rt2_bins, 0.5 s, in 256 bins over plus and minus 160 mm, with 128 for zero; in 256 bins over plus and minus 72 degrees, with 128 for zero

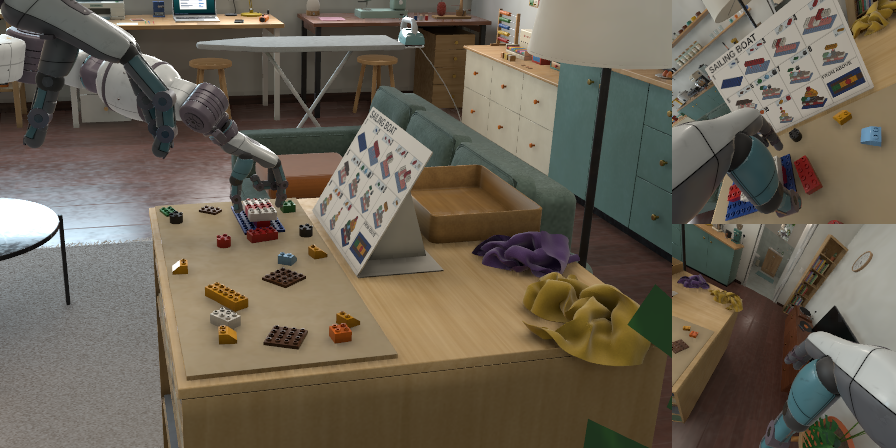R 632 -367 486, -1 0 -100, 100 0 -1, 119, tips 21 -14 152, 30 130 154, 6 130 155. L 713 566 92, 0 1 -100, -90 -44 0, 51, tips 21 -9 153, 21 -107 155, 9 -54 92. Base. Camera 909 -1314 736, -1 94 -35, 100 2 2

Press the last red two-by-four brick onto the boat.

0 128 128 128 128 128 128 0 128 128 128 128 128 128 128 128 128 129 118 111 128 128 130 145 128 128 128 128 128 128 128 128 128 128 128 128
